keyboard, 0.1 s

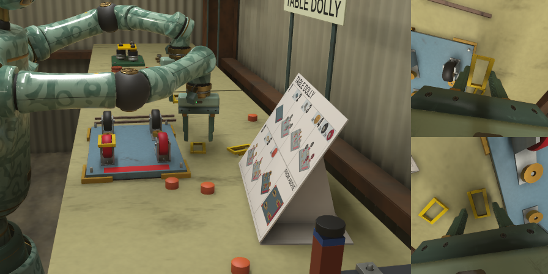R -12 452 1301, 0 100 0, -100 0 -3, 57. L -72 379 1458, 0 100 0, 98 0 18, 42. Base. Camera 495, 1 33 94, 100 -2 0

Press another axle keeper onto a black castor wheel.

R> f7 j1 L> x10
